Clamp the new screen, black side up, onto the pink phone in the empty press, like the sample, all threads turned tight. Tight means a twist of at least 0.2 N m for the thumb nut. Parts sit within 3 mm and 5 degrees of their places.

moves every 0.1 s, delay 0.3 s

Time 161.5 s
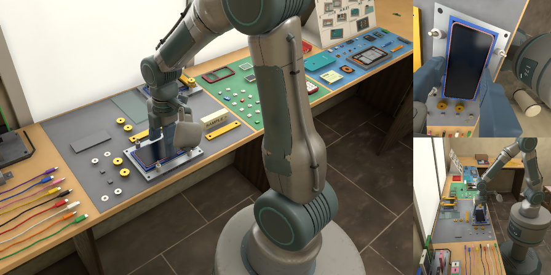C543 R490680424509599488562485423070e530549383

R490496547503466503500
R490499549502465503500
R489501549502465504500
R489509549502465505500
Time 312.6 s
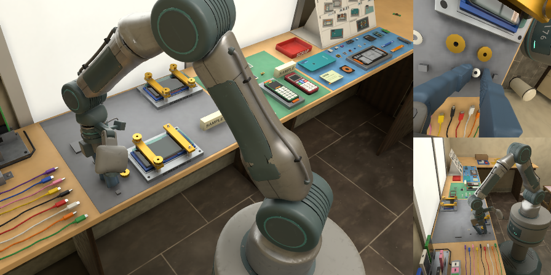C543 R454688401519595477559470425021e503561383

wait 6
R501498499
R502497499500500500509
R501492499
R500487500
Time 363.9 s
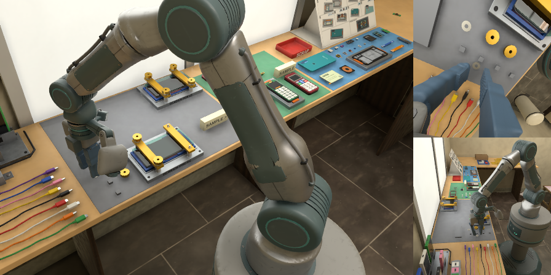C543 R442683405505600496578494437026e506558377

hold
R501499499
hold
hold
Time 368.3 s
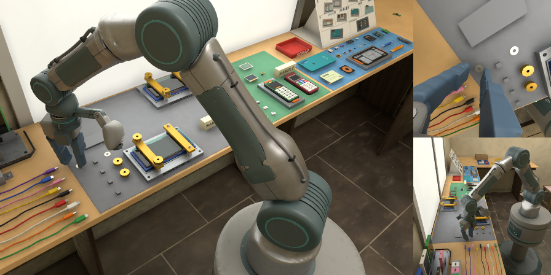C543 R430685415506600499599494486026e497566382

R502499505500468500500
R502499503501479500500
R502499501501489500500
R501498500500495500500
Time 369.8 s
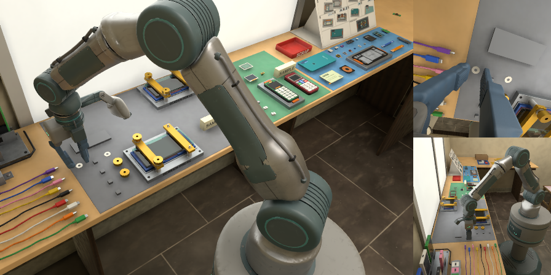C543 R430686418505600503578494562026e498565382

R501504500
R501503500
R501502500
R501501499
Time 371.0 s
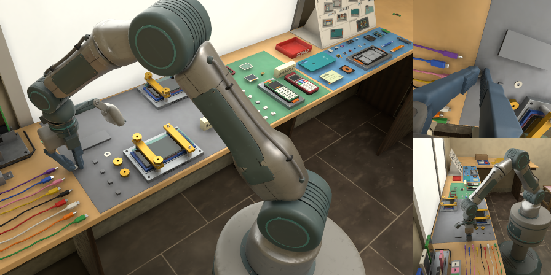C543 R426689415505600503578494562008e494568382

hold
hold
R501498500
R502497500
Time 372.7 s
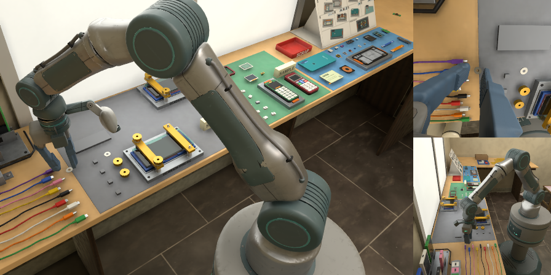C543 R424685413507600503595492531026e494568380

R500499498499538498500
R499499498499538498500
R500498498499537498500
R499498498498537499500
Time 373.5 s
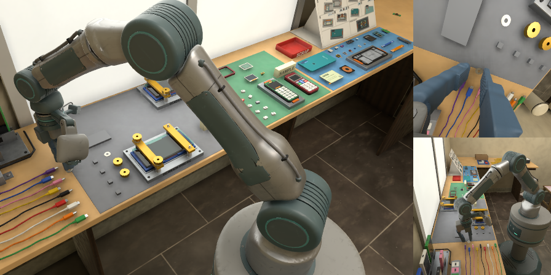C543 R423685412511599491572486432026e491571384

R498498498497537500500
R497498498498537500500
R498498498498537500500
R498499499498537501500
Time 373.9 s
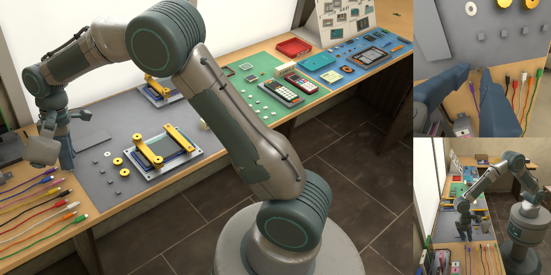C543 R422685411504598482517482403026e492571386

R498499499498538502500
R498499499498537502500
R498498499499533501500
R498499500499527501500
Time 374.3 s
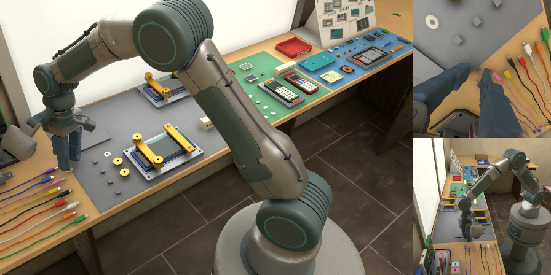C543 R421685410493598480463479410026e495569386

R499500499499518501500
R500501500500509501500
hold
R501499499500501500500
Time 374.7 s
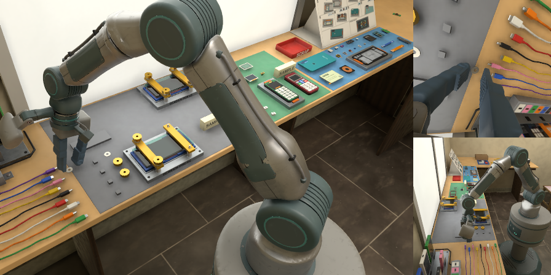C543 R420685410483597484427476436026e499565385

hold
hold
hold
hold
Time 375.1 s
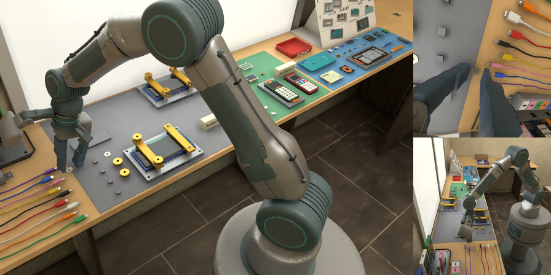C543 R420686410482597484423476440026e499565384

hold
R501502501501500501487
R502505502
R502506501500500500500
R501505500
R501505499
R501504499
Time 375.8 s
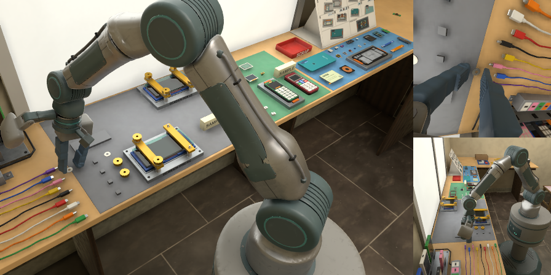C543 R420687410481597485424476440018e499565385

R502502500
R504500502
R506499503
R506499503
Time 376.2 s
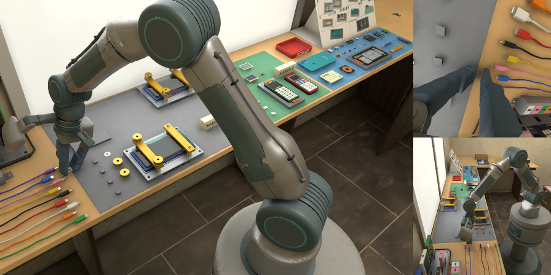C543 R420690410482597485424476440013e498566385

R505499503
R505499503
R503499502503500497500
R503499501505500493500
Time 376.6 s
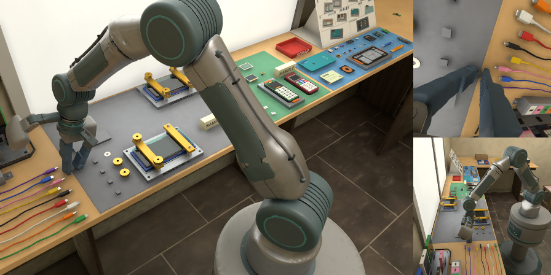C543 R422690412481597485424476440013e499566386

R503500500506500490500
R502500500507500490500
R502500500506500491500
R502500500505500494500
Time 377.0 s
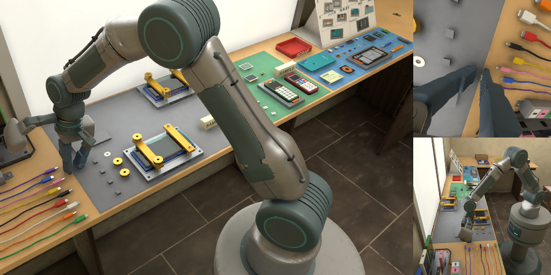C543 R423690412486598489423482439013e498566385

hold
R502499500500500499500
R501499500
R500499499
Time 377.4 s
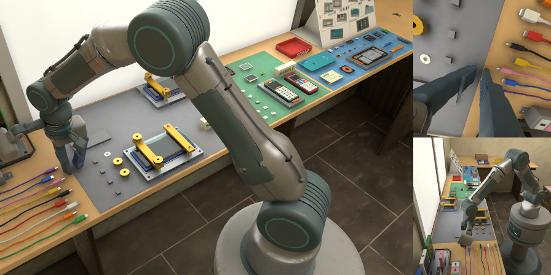C543 R423690412499600499421498438013e494568382

R499499498
R498498498
R499495498
R500493499
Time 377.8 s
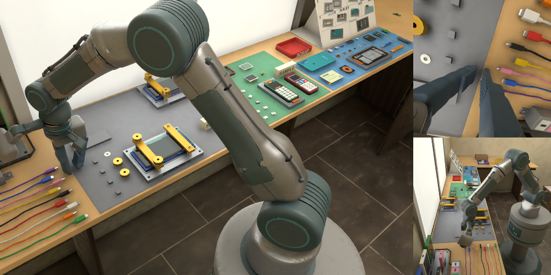C543 R422690412499600499421499438013e494568382

R501494499
hold
hold
hold
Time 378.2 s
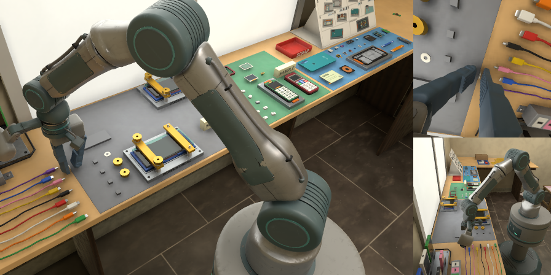C543 R422688411499600499421499438013e494568381

R500493500
R501487500
R501486500
R501489500500501500513
R500493500500509501500
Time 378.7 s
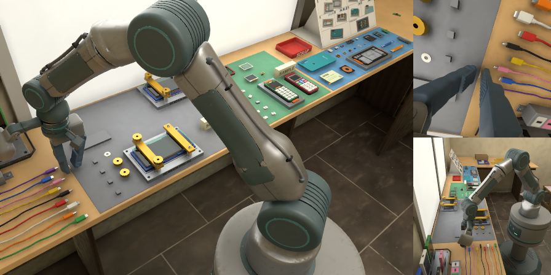C543 R422687411499600498421499438013e494568381

R500497501499519503500
R500499502498529504500
R500499502498535505500
R499499502499537506500
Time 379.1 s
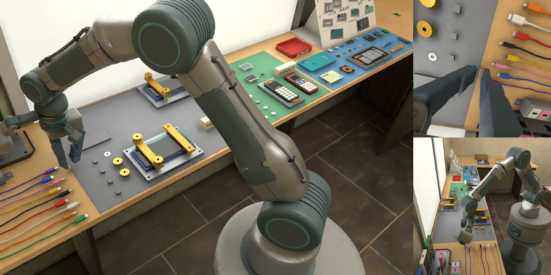C543 R422683411499600499418498442016e496566380

R500498502500537506500
R500498503501537505500
R500499503502537505500
R500499503503537505500
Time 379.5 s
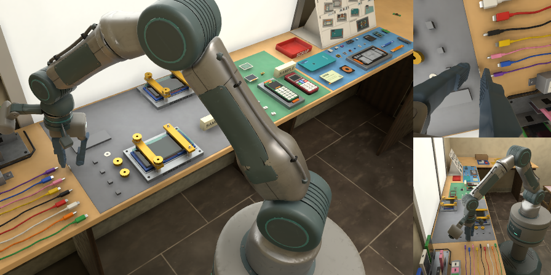C543 R421683412491600498401491488026e499564381

R501498504503537505500
R501498504503534504500
R501499503503529503500
R500499501503520502500
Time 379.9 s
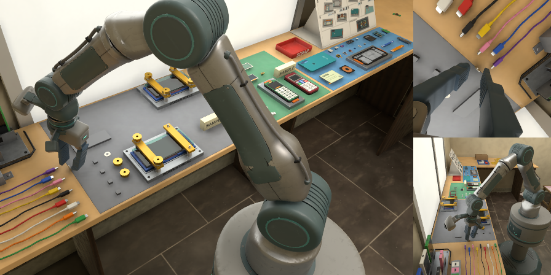C543 R421683414484598508411482542026e501561378

R501499501502511501500
hold
hold
hold
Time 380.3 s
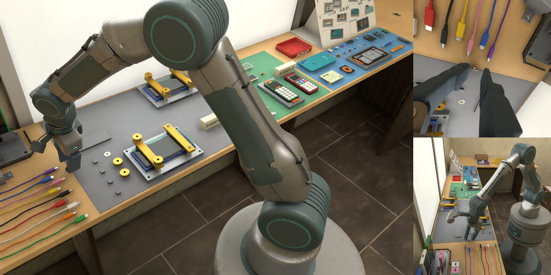C543 R421683415484597518437476574026e501561376

hold
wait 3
R501502498500500500495
R501505497
R501507497
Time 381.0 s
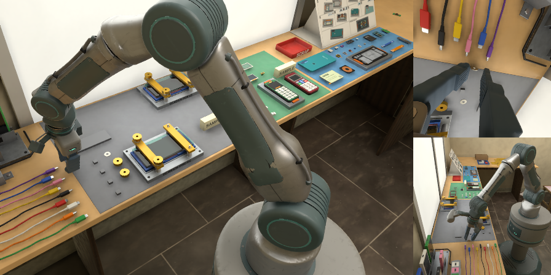C543 R421683415485597520440475576026e501561376

R501508498
R501508499
R501506500
R501503500
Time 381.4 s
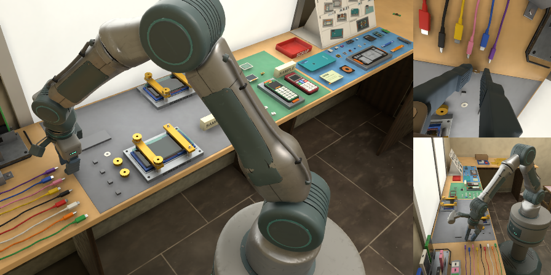C543 R421686414485597520440475576021e500562375

R501502499500500500497
R501501499
R501501499
hold
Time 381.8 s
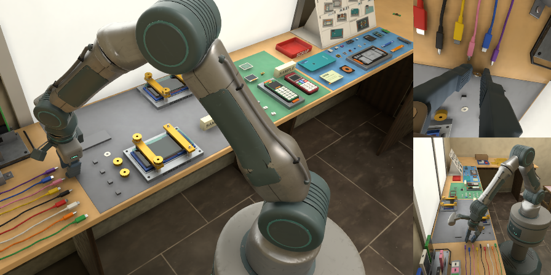C543 R421688414485597520439475576021e498563376

R501500500
hold
R501499500500500500497
hold
hold
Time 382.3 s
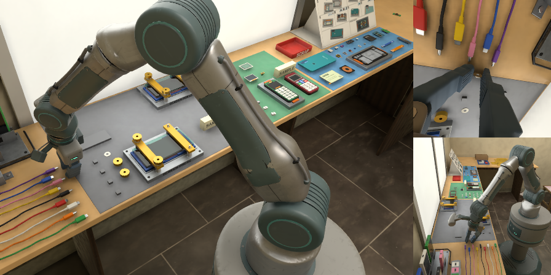C543 R421689414485597520439475576018e498563376

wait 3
R503492500500500501500
R506486502499500502500
R516486507498501505500
R527492511497501508500
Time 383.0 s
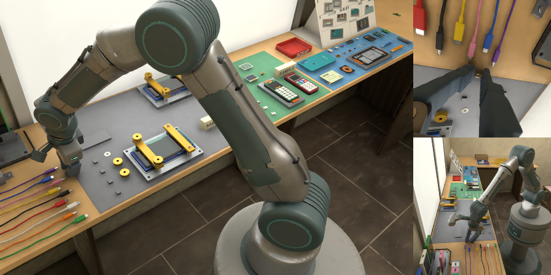C543 R421689414485597520439476576016e498563376

R531495513496500510500
R529497512496500509500
R519500509498500506500
R510501504499500503500
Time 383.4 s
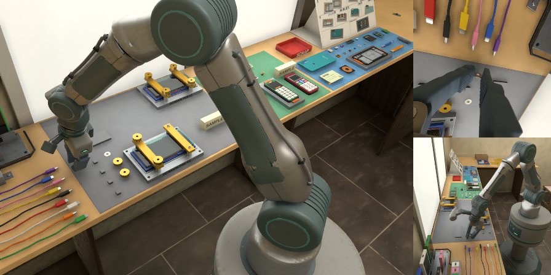C543 R425685416480596518441474577016e506558377

R504501501
hold
hold
hold
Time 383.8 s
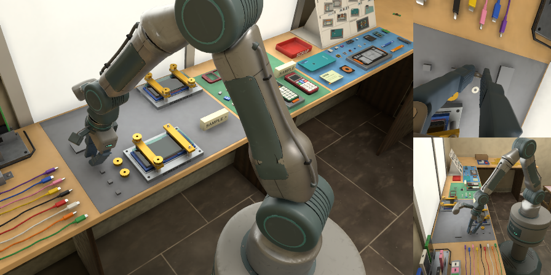C543 R435685421470594513444472578016e513555380

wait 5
R500499498
hold
hold
hold
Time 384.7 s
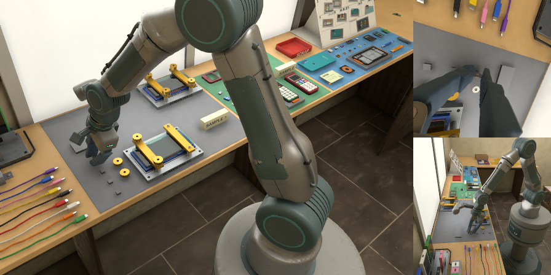C543 R436685421470594512444472578016e513555380

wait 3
R502500501499500500500
R502501502498500499500
R502502502
R501502500
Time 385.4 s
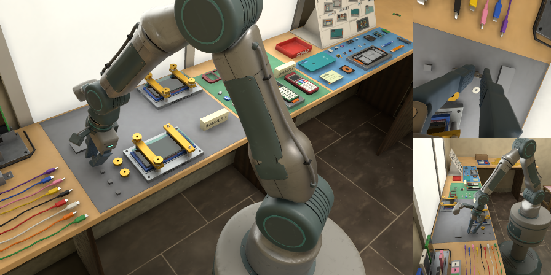C543 R436685421470594512444472578016e512555380

hold
R501500499
R502500500501500497500
R503501501503500495500
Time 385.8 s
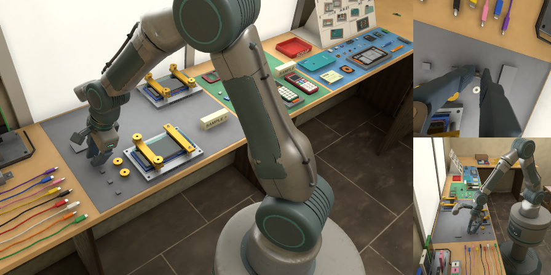C543 R436686422471595511444474579016e512556381

R503501502505499494500
R504501502505500494500
R503502501505500493500
R503502501505500493500
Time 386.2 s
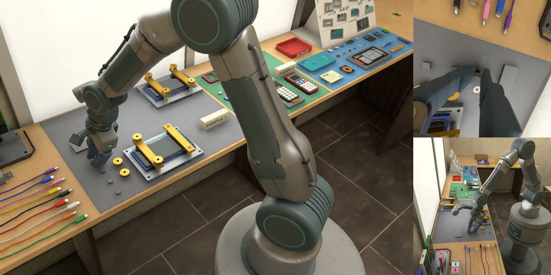C543 R437687422474596513443474578016e511556380

hold
hold
hold
hold
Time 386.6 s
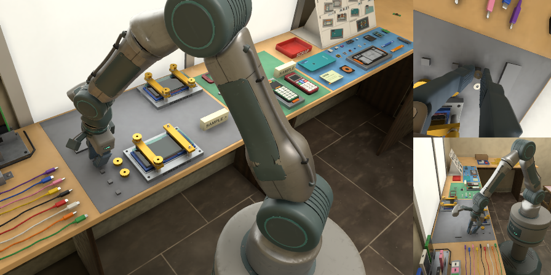C543 R438688423483596520440474576016e508557379

hold
R500499500
hold
R499498499
R498498497
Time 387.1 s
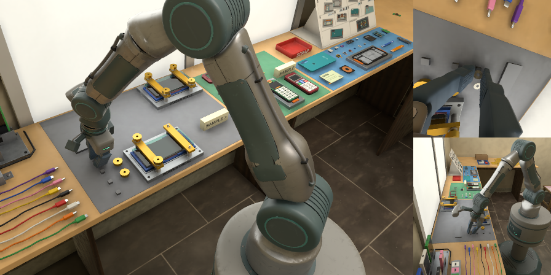C543 R438688423484596521440474576016e508557379

R497499497
R498500497
R499500498
R500501499
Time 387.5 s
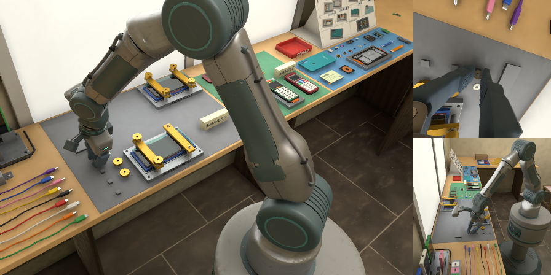C543 R437688422484596521440474576016e508557379

R501501500
R501501500
R501502500
R501502500
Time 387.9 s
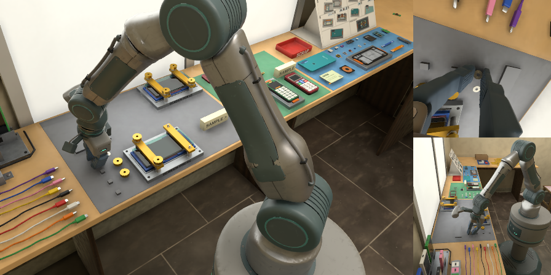C543 R436688422484596521440474576016e507558379

hold
hold
hold
hold
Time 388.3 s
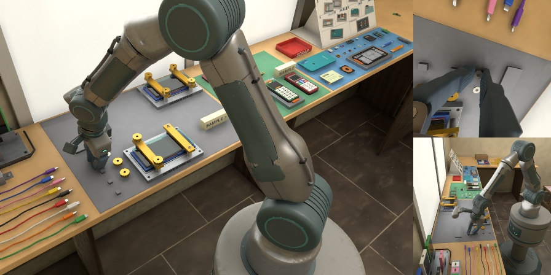C543 R436689422484596521440474576016e507558379

hold
R501499500500500500503
hold
R501498500500500500505
R501498500
R501498500
R500498500
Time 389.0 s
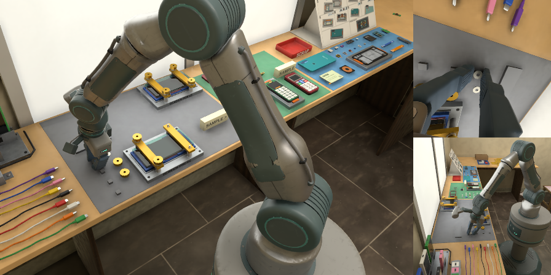C543 R436689422484596521440474576018e507558379

hold
hold
hold
hold
hold
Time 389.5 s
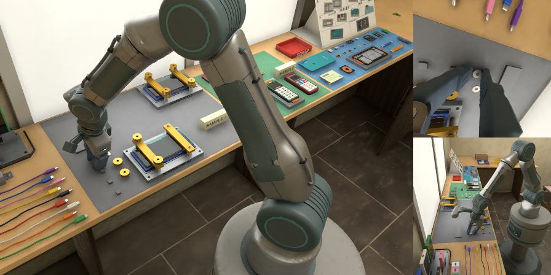C543 R436689422484596521440474576021e507558379

hold
R501498499498500498500
R500498498496500497500
R500500498496500498500
R501501499
R500500500
R500500500
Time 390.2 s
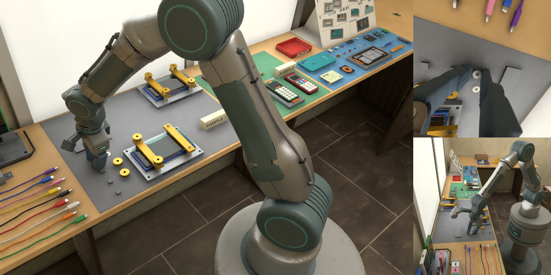C543 R436688422487598517439478576021e506559379

hold
hold
R501499500500500500497
hold
R501499500502500501500
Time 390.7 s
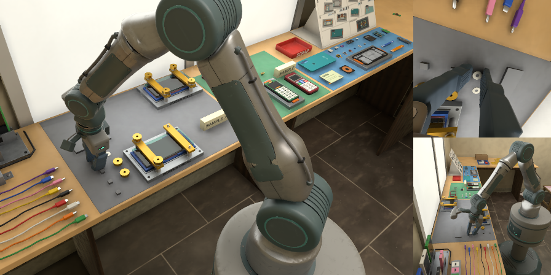C543 R436689422487598516439479577021e505559380

R501499499504500502500
R501499498503500502500
hold
R501500499
R501500500500500500497
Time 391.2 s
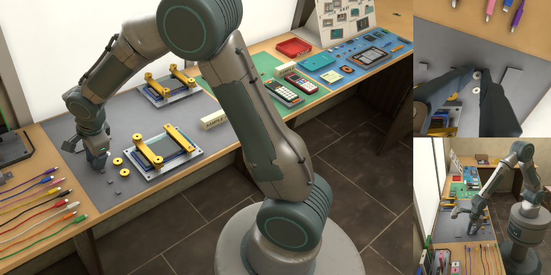C543 R436689422486597519440476576018e506559379

hold
hold
R501500499501500501497
hold
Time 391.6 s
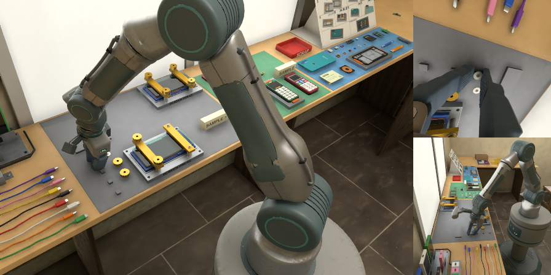C543 R436689422485597520440475576016e506558379

hold
R501500500500500500496
R501500500500500500509
hold
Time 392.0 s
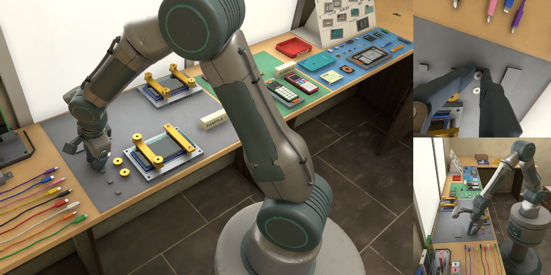C543 R436689422484596521440473575015e506558379

hold
hold
hold
hold
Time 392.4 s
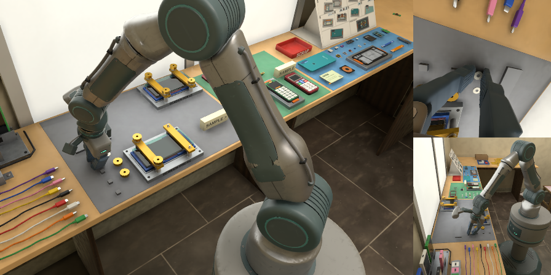C543 R436689422484596521440473575015e506558379

R502491500
R504480501
R515468507
R526462513
R534467518
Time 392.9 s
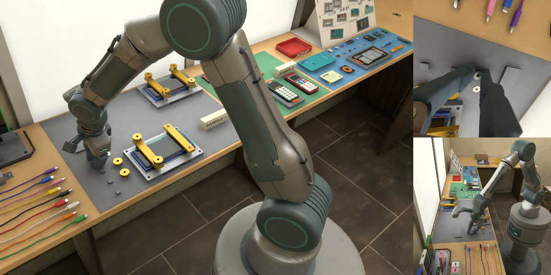C543 R436687422484596521440474575016e507558378

R537477520
R538489520
R538496520
R538499520
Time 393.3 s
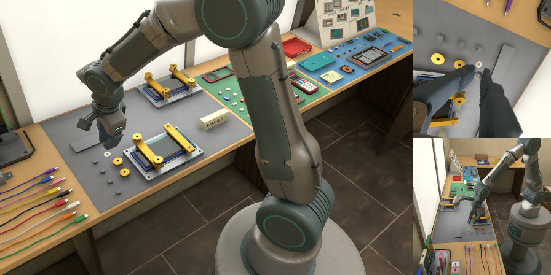C543 R446674427483596521440473575016e520551376

R538499520
R538499519
R538499519
R537498519
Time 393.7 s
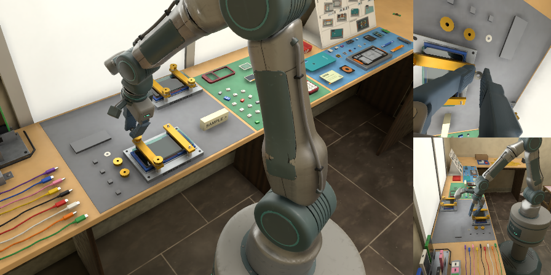C543 R461672437483596520440474575016e529548377

R534500517
R526506513
R517511509
R508511504
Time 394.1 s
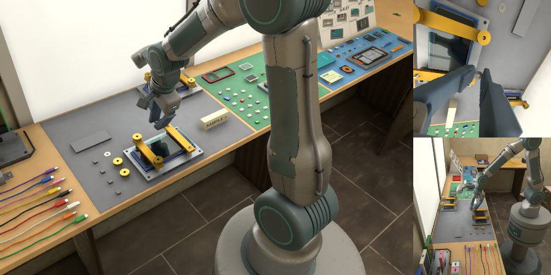C543 R479672447483596520440474575016e535547379

R503508500
R501504498
hold
hold
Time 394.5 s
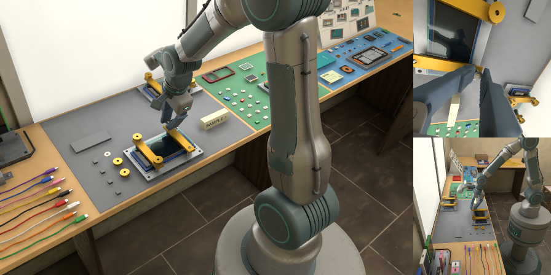C543 R485676451484597520440474576016e536547382

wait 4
R499499499
hold
hold
R500499499
hold
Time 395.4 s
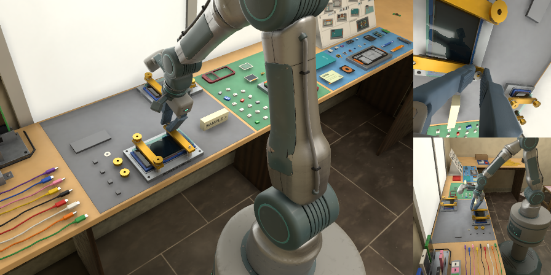C543 R485677451484596521440474576016e536548383

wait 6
R501500499
hold
R500501500
hold
R500500499
R501500498
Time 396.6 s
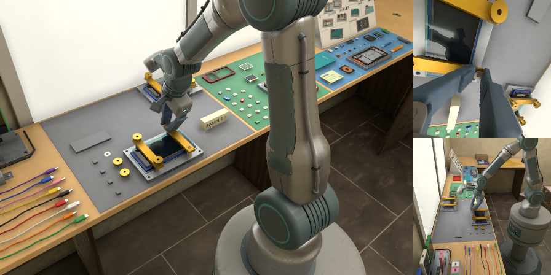C543 R485677451484596521440474576016e535548383

hold
hold
hold
R500499499500500500510
